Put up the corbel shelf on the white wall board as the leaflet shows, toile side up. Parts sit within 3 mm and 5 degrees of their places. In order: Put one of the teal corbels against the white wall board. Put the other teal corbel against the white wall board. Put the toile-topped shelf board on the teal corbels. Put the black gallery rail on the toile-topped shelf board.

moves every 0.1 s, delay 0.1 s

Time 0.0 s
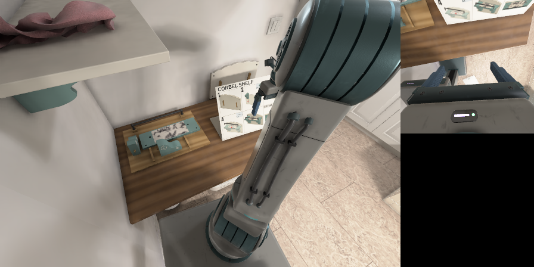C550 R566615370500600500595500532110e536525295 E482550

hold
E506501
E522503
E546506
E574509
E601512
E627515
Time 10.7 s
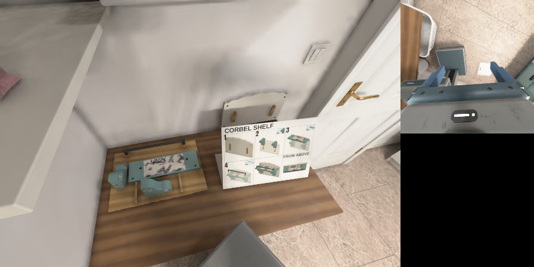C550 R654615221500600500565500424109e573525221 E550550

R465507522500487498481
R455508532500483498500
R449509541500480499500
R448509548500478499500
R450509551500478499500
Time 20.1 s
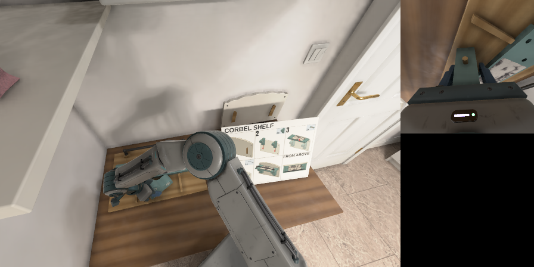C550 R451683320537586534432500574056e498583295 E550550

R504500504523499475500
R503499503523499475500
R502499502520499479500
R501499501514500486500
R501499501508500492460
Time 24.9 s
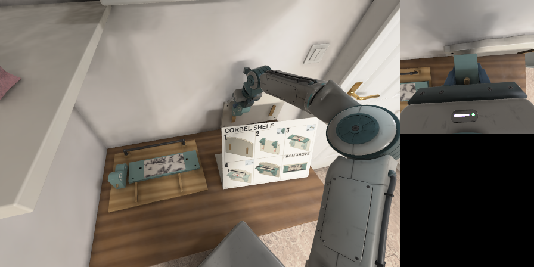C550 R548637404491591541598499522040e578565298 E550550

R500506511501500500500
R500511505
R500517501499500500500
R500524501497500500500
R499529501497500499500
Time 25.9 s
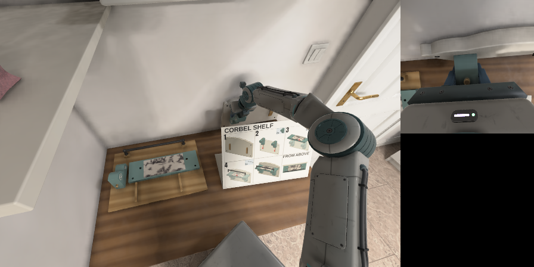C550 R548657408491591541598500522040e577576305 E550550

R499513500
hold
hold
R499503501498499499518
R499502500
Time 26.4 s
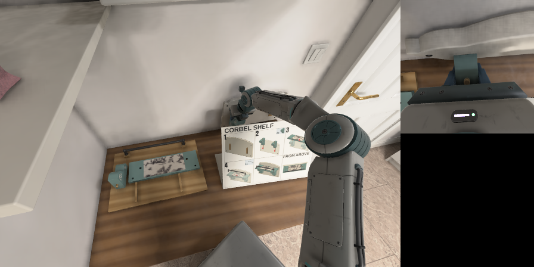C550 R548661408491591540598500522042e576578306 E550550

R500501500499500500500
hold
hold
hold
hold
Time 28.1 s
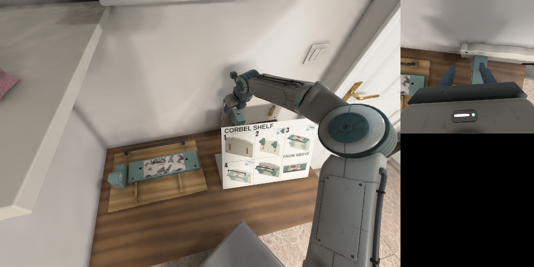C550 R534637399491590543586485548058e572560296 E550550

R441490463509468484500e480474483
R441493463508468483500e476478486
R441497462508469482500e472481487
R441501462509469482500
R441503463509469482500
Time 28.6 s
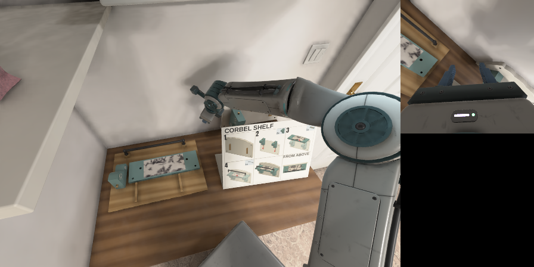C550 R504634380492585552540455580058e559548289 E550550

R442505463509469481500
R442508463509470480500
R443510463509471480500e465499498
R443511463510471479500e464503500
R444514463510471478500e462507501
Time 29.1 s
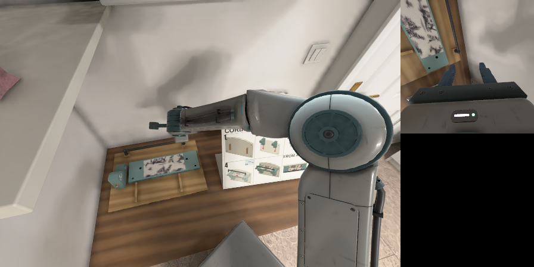C550 R477637364491580560484439578058e544546286 E550550

R443516462510472478500e458510501
R444518462510472478500e456514501
R445520463511473477500e453517500
R445521462511473476500e451520499
R445523462512474476500
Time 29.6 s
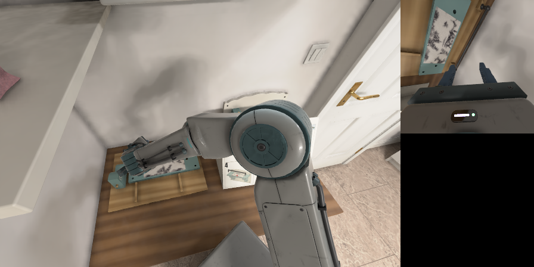C550 R449645345489572568429446545058e523551286 E550550

R446524462512474476500
R448525462512475476500
R451525463512477477500
R458523468511481479500
R466518474509484483500
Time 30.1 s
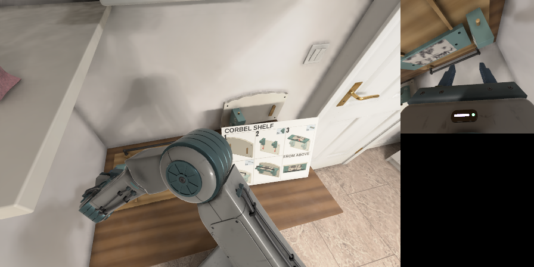C550 R422657326486563577402479498058e497565282 E550550

R477512482507489488500
R486507488504493493500
R494503494502497497500
hold
hold
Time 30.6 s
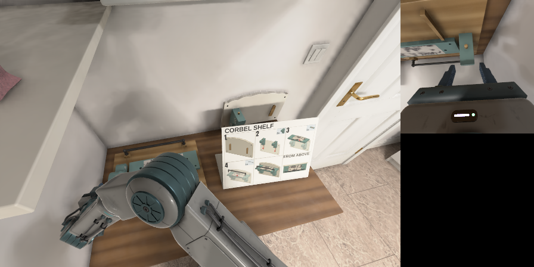C550 R410663318484557580402500480058e485572276 E550550

R500500500
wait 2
R500504504
R499509508
R497518515500501500500
R496525519e495524511
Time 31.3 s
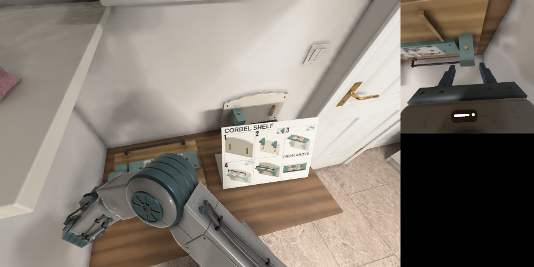C550 R410665319484557580402500480058e484574277 E550550

R496529521500501500500
R497528521
R496526519
R497525518
R498520514
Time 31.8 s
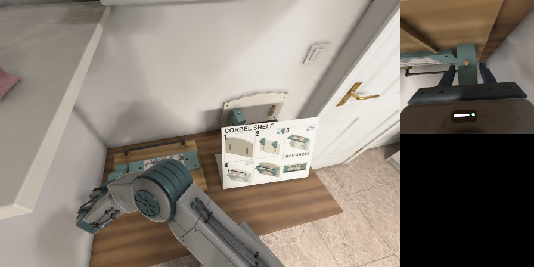C550 R408678330485557581402500482058e481586281 E550550

R499513509500500500460
R499506504500500500460
R499503501500500500460
R500502500500500500490
R500502500500500500490
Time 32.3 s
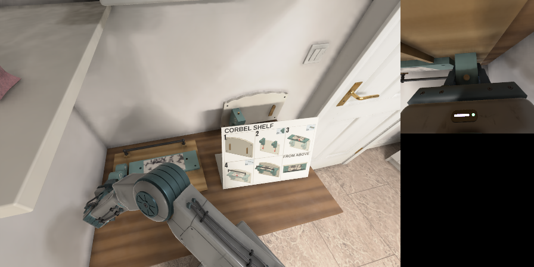C550 R407684334485557581402500482040e480592283 E550550

R500502500500500500490
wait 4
R500495500
R500487500
R502474501499501501500
R507465503499502503500
R518457509497505507500e525465508
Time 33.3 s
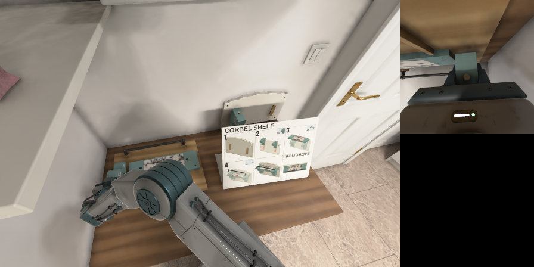C550 R408677334485558580402499483040e481588282 E550550

R531455514496508511500e535459512
R543454519494512515500
R550456522493514517500
R554459524492516519500
R557461525492517519500
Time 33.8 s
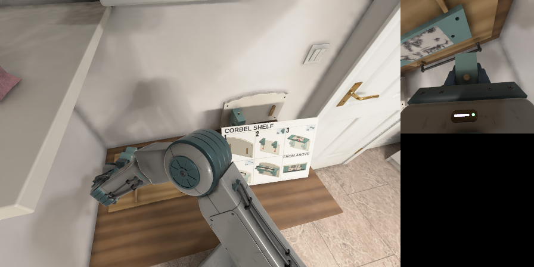C550 R426656342485561578403475501040e499568287 E550550

R558463525492518520500
R559465525492518520500
R560468525492518520500e553471493
R561470526492518519500
R561472526492519519500
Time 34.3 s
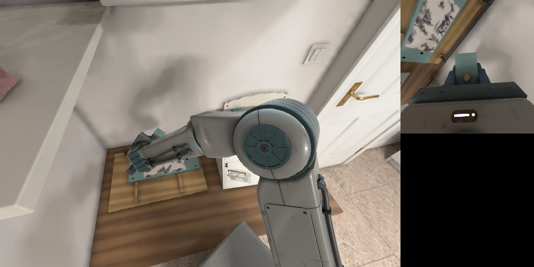C550 R456639354485567573422446533040e526549285 E550550

R561473526492520520500
R562475526493521520500
R564477527493521520500
R565480527493521519500
R565482527493521519500
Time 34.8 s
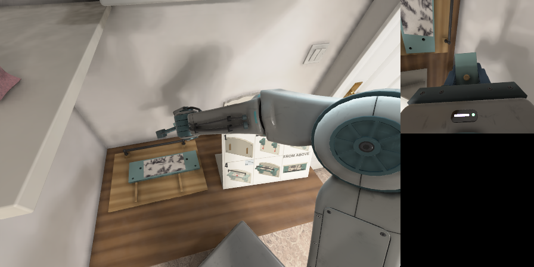C550 R488626368486571569462432563040e548539278 E550550

R565485527493521519500
R566486527493522519500e540504499
R567490527493522519500
R567493527493523519500
R567496527493523518500
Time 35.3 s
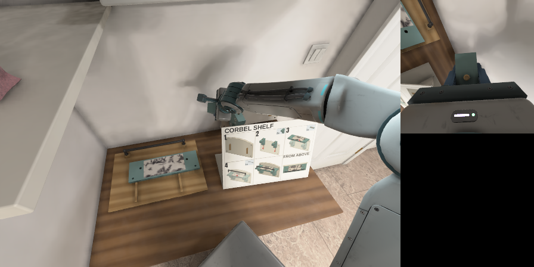C550 R521620381487575564511437577040e567539275 E550550

R566498527493523518500
R567502527494523518500
R567505527494523517500
R567508527494523516500
R566510527494522516500
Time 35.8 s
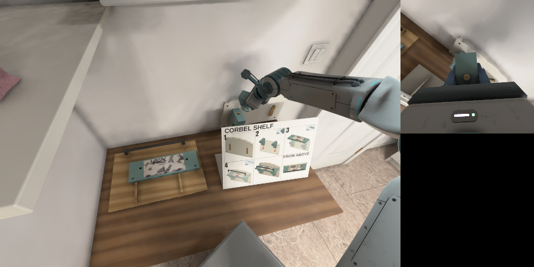C550 R555620395487579560559457569040e585548279 E550550

R565513527494522516500e528535516
R565515526495522516500
R564517526495522515500
R562517525495521514500
R553517522496519512500
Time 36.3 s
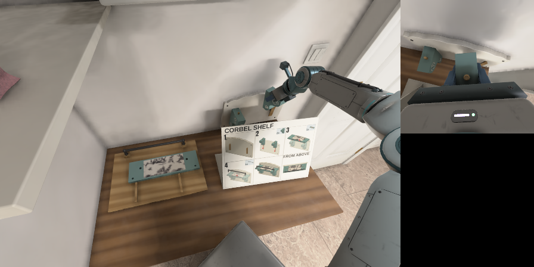C550 R591628409487581556591487540040e599570290 E550550

R544515519497516510500
R531509513498511507500
R519505508499506504500
R509502504500503501500
hold
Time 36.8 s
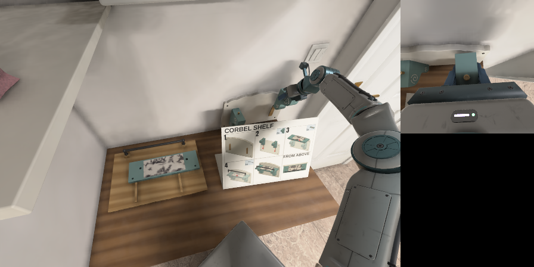C550 R605633415487582556597499524040e600581296 E550550

hold
R500498499500500500500
hold
hold
hold
R498500506
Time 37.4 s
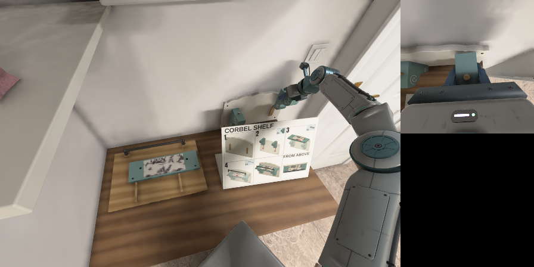C550 R606633415487582556597499523040e600582296 E550550

R497501511501500501500
R496504514
R497507512
R498509507
R498513503
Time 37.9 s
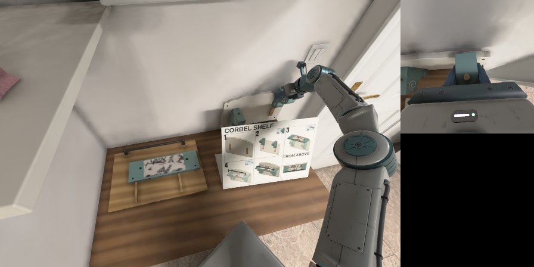C550 R604635421487581557597500523040e596587301 E550550

R500517501499500500500
R500524501497500499500
R499529500
R499534500497500499500
R499538500
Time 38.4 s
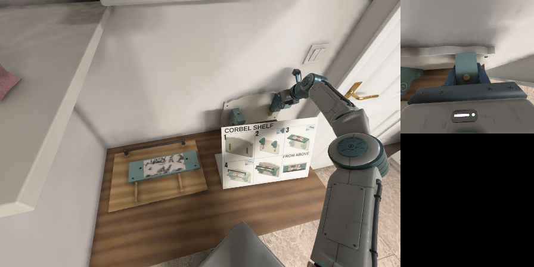C550 R605645422487582556597500522040e596591303 E550550

R499538500
R499532500
R498523500
R498513500
hold
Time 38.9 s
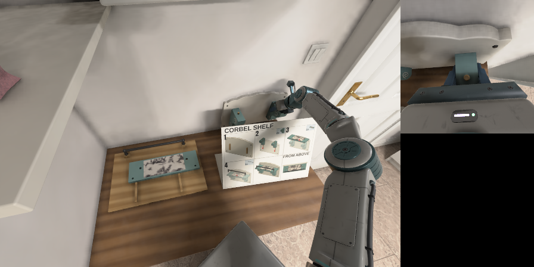C550 R605659422488582556598500522040e598597304 E550550

R498503500498499500500
hold
hold
hold
R498502500498499500518
R498501500
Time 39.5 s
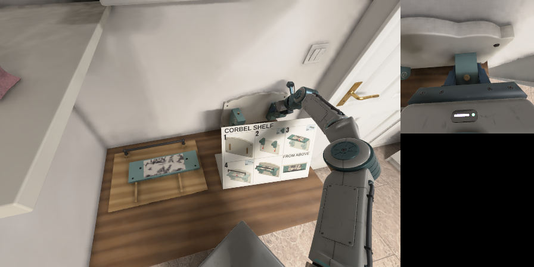C550 R605660421488583555598500522040e597598304 E550550

hold
hold
hold
R501500499
hold
hold
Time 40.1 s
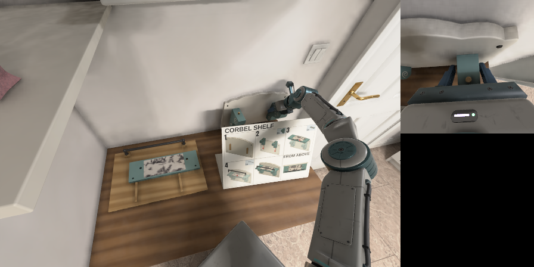C550 R604660421487583554597500523058e597599304 E550550

hold
hold
R499493500
R499485500
R500471500
R499461499
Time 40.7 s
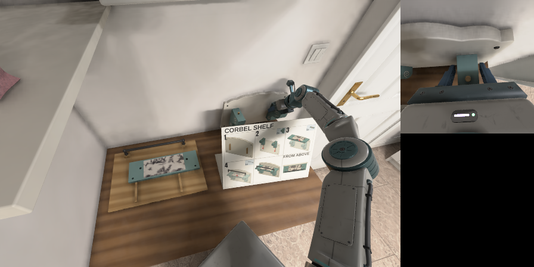C550 R604657421487583554597500523058e596597304 E550550

R491455496499498498500e497477495
R480457491498495496540e496470492
R465462483496492493540e493460488
R453467476495489491540
R443475472493486490520
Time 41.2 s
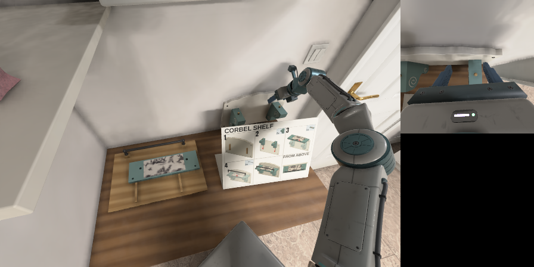C550 R597638418489585551596496529091e594584301 E550550

R440482471493485490500
R438488471493484491500
R437492470493483491500
R437497471492483491500
R436501472492483491500e475486499
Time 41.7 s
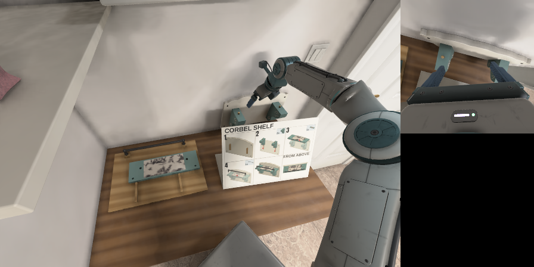C550 R566629403492592538583485554110e584565295 E550550

R436505472493482492500e477491502
R437507471493482493500
R437511472493482494500
R436514473493482494500
R437518473493481495500
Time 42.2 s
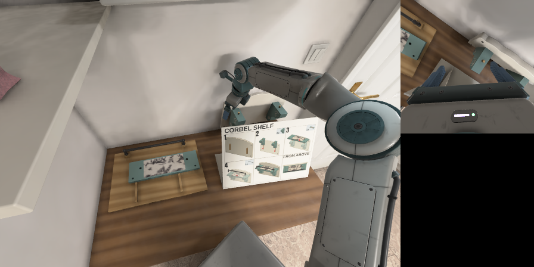C550 R534631389496597525560482578110e571560296 E550550

R438520473493481496500
R440524472494482496500
R440526473495482496500e472514513
R442528473495482497500
R443531473494482498500
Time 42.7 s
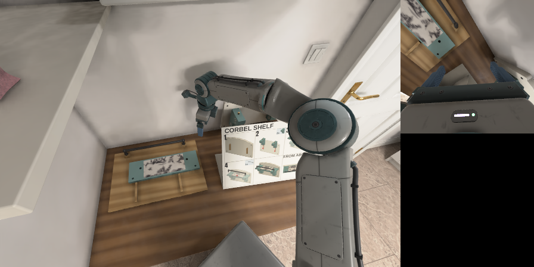C550 R503642376499599513530488595110e556563302 E550550

R444533473495482498500
R445535473496482498500
R448536473496482498500
R451536472496482499500
R456533474497484499500e472526507
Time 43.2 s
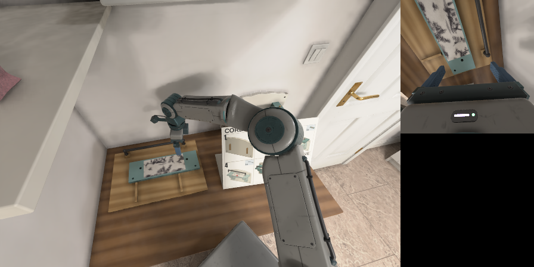C550 R475659362500600504498496600110e539575308 E550550

R464528478498487500500e477523505
R476519485498491500500
R486512490499495500500
R494505495
hold
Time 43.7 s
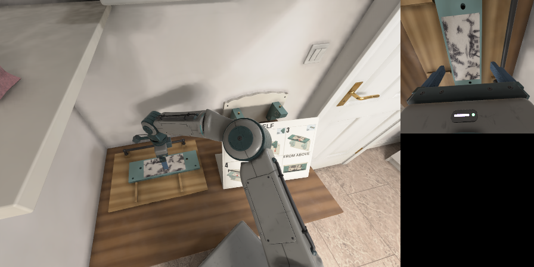C550 R458672353500600500478500598110e528584310 E550550

hold
hold
hold
R500507499500499501500
R501514498
R501522497
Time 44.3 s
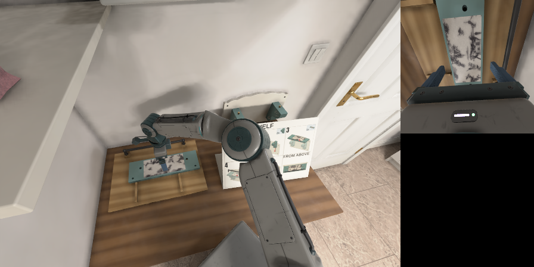C550 R458674352500600500477500597110e528585310 E550550

R501524497
R500524497
R501522499
R500518500
R500515500499500501500
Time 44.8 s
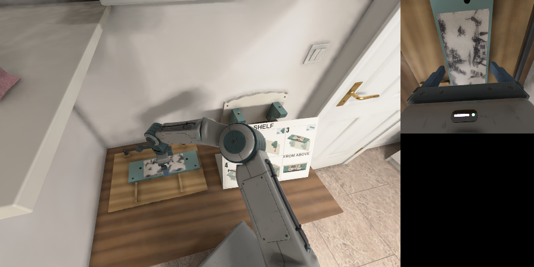C550 R458685351500600500477500597110e527590312 E550550

R500508500
R501503500500500500460
R500500499500500500460
R500501499500500500490
R500501500500500500490
